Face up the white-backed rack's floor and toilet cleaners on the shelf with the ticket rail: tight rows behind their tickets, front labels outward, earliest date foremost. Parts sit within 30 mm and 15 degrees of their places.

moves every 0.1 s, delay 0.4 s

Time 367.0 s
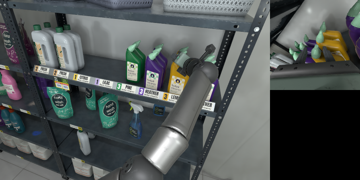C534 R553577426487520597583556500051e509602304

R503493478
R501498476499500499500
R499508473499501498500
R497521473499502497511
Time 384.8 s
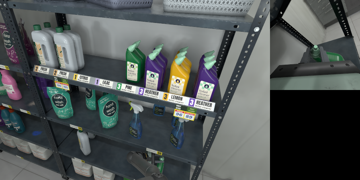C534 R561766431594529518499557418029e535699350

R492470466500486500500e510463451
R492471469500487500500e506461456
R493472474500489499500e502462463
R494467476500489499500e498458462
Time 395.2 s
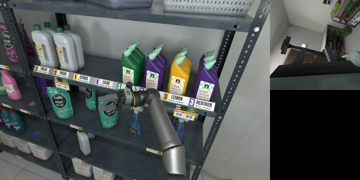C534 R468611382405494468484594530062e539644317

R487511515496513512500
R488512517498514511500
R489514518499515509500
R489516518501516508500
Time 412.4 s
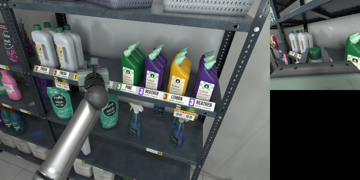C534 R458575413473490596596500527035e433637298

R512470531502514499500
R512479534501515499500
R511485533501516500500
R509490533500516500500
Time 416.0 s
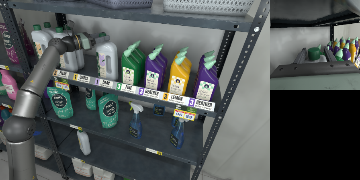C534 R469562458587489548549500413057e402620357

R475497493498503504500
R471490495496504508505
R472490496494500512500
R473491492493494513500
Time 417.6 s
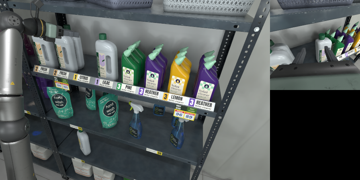C534 R435556439563531571575498434062e397619357

hold
Re505501502
hold
hold
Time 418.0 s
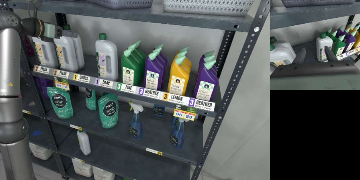C534 R434557438561532573577497437062e397619355

hold
Re504501501
hold
hold
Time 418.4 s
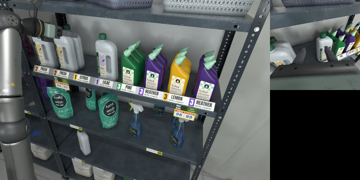C534 R434557438561532573577498436062e398619355

hold
R501505505499497502500
R504512510497494503500
R507518514495490504500
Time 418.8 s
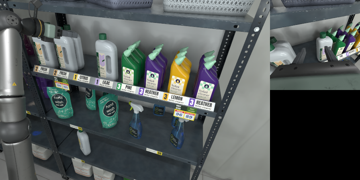C534 R434557438561532573577498436062e399619356

R507522515494486505500
R507525514494484506500
R505525511494484506500
R503526508494483505500
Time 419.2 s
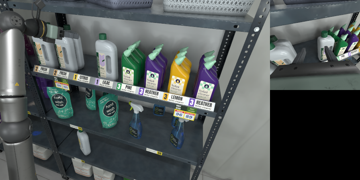C534 R435559441557535575580498440062e400619356

R502527505494483504500e517501483
R501525500495486503500e516501479
R499524499497488502500e515502477
R498523497498489502500e513503477
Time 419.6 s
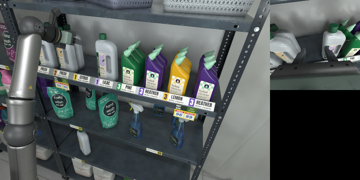C534 R437570447536546581592500460062e407620353

R498526495498489502500e513503474
R496531493499489502500
R494534491499489502500
R492539489500488502500
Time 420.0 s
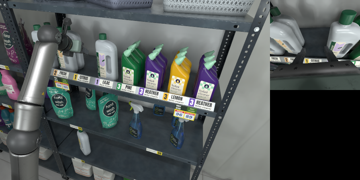C534 R437581448515553583598502482062e414620344

R490545487501487503500
R490546484501489503500
R490545487501490503500
R490544489502491503500
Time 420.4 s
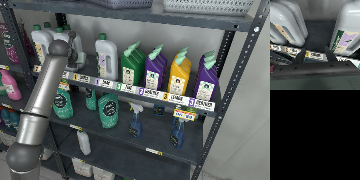C534 R436595445499555583600504498062e422623330

R491546490502491503500
R490547491502492503500
R490548493503493503500
R489549494503493503500
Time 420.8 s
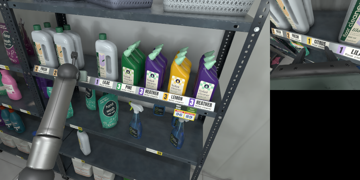C534 R431615439483553583598508515062e436632314

R490550495503494503500e519525484
R490551497503494503500e518525487
R490551499504494503500
R491552501504495504500
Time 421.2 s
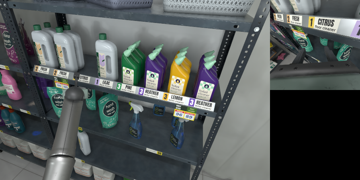C534 R427636435470548582595512528062e447643303

R491551501504495504500
R491551502504495503500
R492551502503496504500
R492551502503496504500
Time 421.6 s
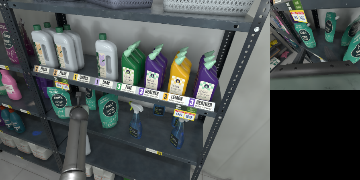C534 R423659434460542582592514537062e456655298

R492551503504496504500
R491551505504497504500
R492550507503497503500
R494547510503498503500
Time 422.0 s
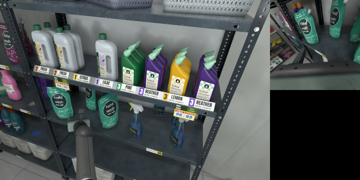C534 R419682434452534581588518545062e466669299

R496541512503500503500
R496537515504501502500
R496535518505503502500
R496533522505506502500
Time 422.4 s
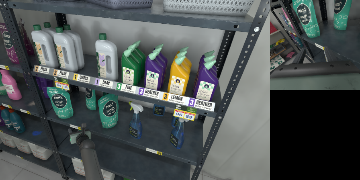C534 R415705436445526580584520551062e476686304

R496530524505508501500
R496527528507511500500e508496545
R494526530508514499500e507492556
R493524529508516498500e504498562
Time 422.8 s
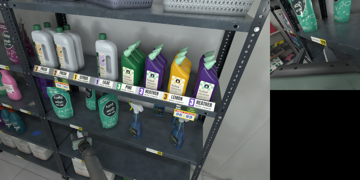C534 R412722443445518582583521551062e482700314

R493520525507518497500e501508561
R493518520505518497500
R492516516504518497500
R492514514504519497500
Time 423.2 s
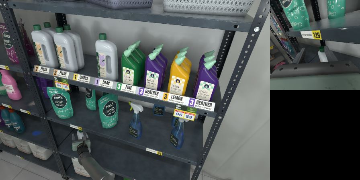C534 R409735455459508591591517539062e485701334

R492514513504519496500
R492513511503519496500
R492512510503519497500e479542544
R492512508502518497500
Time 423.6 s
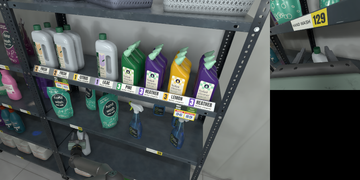C534 R406743465485500599598510515062e483708359

R492511507502518497500
R492510506502518497500
R493510504502518498500
R494508502501515498500
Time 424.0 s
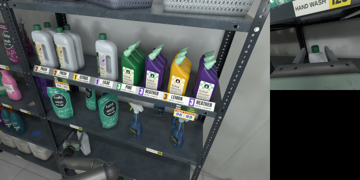C534 R402749470513495599599504487062e475725381

R495505502500511499500
R497502501501507500500
R499502500
Re500503498
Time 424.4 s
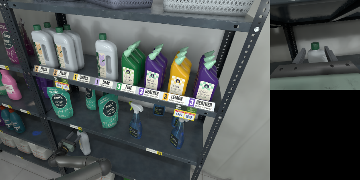C534 R398754472539491592592501461062e461739396

hold
hold
R503498505
R508495513
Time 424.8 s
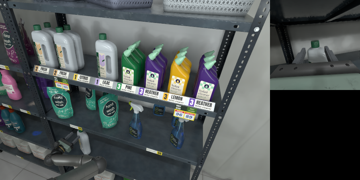C534 R397756472549490586587500451062e454743401

R513494520
R515495524e506493497
R514496524e504495498
R512499520e503496499
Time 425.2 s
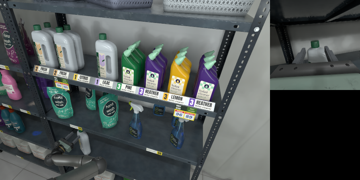C534 R397756473549490586587500451062e454743401

R509501514e502498499
R505502507
R502502502
hold
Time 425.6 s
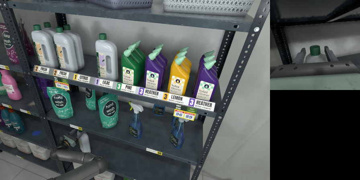C534 R403753483549489586587501451062e456740400

R500500500
R500500500500500500460
R500500500500500499460
R500500500500500499460
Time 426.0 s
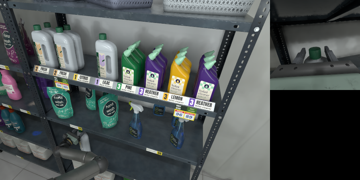C534 R406754487549490586587501451062e457740400

hold
R500499500
R500493500
R500489500
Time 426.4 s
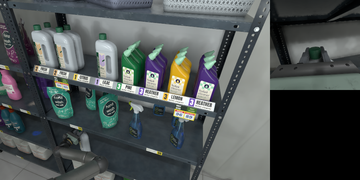C534 R405754487549489587587500451034e457740400

R500489500500500500500
R500495500
R500496500
hold
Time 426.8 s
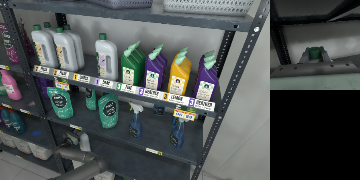C534 R405754487549490587587500451034e457740400

hold
hold
R502492497500498499500
R505484493500495499500
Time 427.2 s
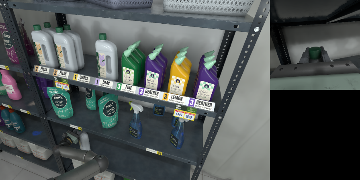C534 R406751487549490587587500451034e457738400

R509474487499491500500e524481476
R512468483499488500500
R514467479500485500500
R514472477500483500500
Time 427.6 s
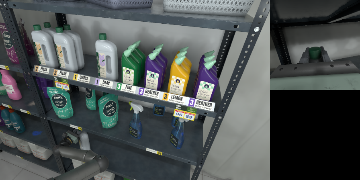C534 R406750487548490587588500452034e458737400

R513479476499482500500e530469438
R513486475500481500500e524473433
R513492474500481500500e518476432
R512496472500481500500
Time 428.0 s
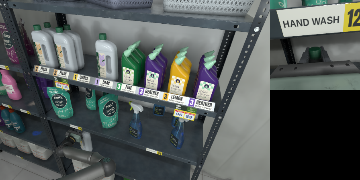C534 R411738480532491594595500468034e472726385

R513497469501481500500
R513498465501482500500
R514497462501484500500
R514493462501487500500e483537424
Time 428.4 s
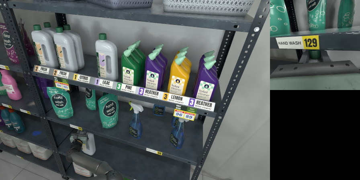C534 R417732469504492600600500496034e484713357

R514487466501490500500e477544436
R514480471501492500500e475544449
R515473476502495499500
R516468479502496499500
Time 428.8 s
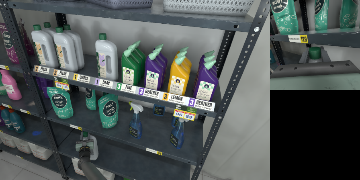C534 R423731454477491597597501523034e485715323

R514466482
R514464483501499501500
R513460484501500501500e494494487
R514457486501502500500
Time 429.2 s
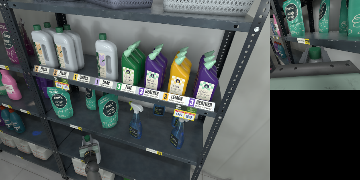C534 R430723440465491593594500535034e476732299

R513455488501504500500
R512454490502505500500
R511452491502507500500
R512449492501509500500
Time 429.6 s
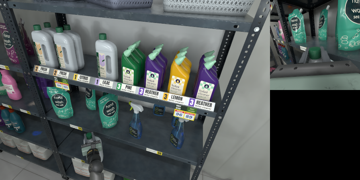C534 R436708433463491592593501537034e472732291

R511448494500509500500
R512448496501508500500
R513448497501507500500
R514447497501507499500
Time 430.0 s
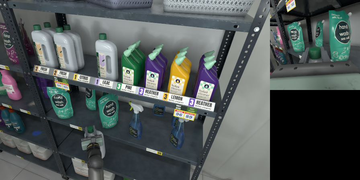C534 R442688428470490595595500530034e470714285

R513447498501506499500
R513447498501505500500
R514448497501504500500
R514448496501503500500
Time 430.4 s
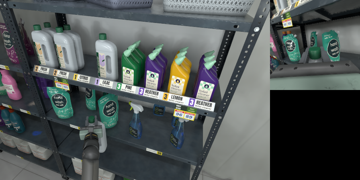C534 R447665426482490598598501518034e463688280

R515448497501503500500
R514448497500504499500
R514448497500504500500
R513447497501504500500
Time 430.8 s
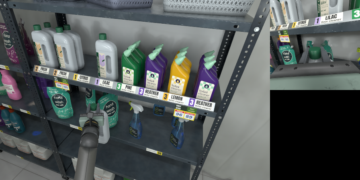C534 R453642425490490599600500510034e457674280

R512447499501504500500
R511447500500503500500
R508447501500502501500
R505447502
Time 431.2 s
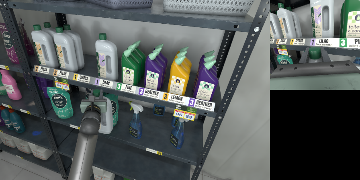C534 R459619424495491599600500505034e453663284

R500446503500500500500
R496447504
R489448505
R484450507501499500500
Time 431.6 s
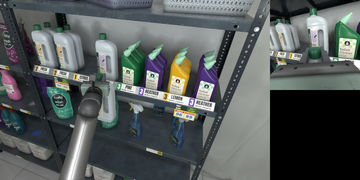C534 R464596424499491600600501501034e450652292

R479453508
R476457509
R473463513
R474470520501500499500
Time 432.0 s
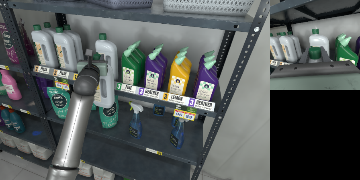C534 R462573426499492600600501501034e446641305

R474477528502500499500
R475483534502500499500
R475489539502500500500
R477494542
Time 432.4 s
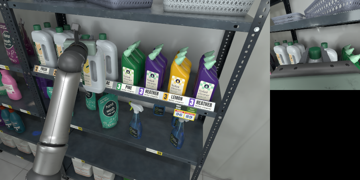C534 R451555430498492600600501502034e437631319

R482497540501501500500
R487500537
R493504535502501499500
R497508534
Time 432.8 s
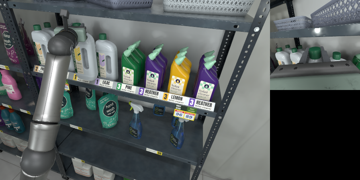C534 R439548445497490599600500503034e429625333

R501515528501500499500
R502521521500500499500
R503524511499501500500
R502523504498500500500
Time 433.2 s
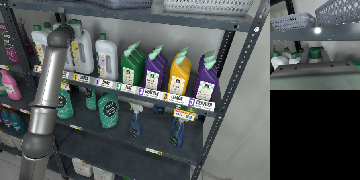C534 R432548462498489599600500502034e424624346

R500515500
R500508500499500500500
R498503499
R499500499
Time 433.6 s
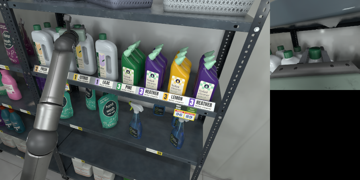C534 R432557472499488599600500501034e425624347

hold
R500499500
hold
hold
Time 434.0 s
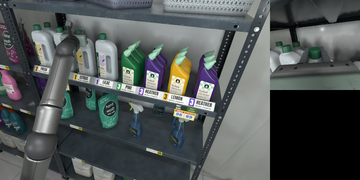C534 R432562473499490600600500501034e426624343

hold
hold
R500498499501500500500
R499498498
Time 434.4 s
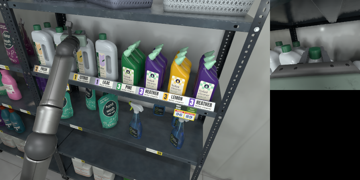C534 R432563473499490600600500501034e427624343

hold
hold
hold
hold
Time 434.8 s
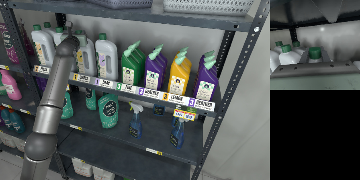C534 R432563473499490599600500501034e427624343

R500500499500500500522
hold
hold
hold
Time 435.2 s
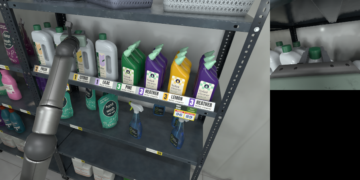C534 R432563472499490599600500501034e427624343

R500500500
R500497500
R500495499
R500498493
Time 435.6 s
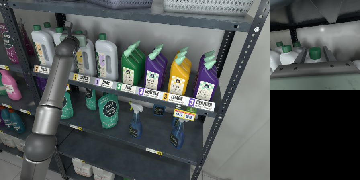C534 R432562472499489599600500501056e427624342

R500500486
R500501480e504501480
R499502478e505502477
R503502473
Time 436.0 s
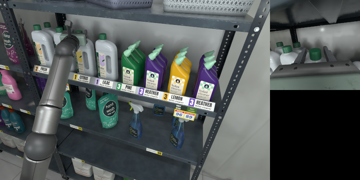C534 R432561472499490599600500501056e426624343

R507501470500501500506
R516499466500502500500
R522499463500502500500
R528499462500503500500
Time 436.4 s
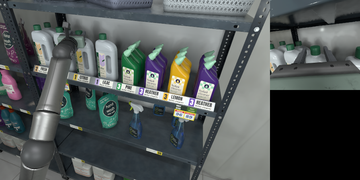C534 R432562464499489599600500501056e428625335

R529498462500504500500
R529498462499505500500
R529497461500507500500
R526497462500508500500
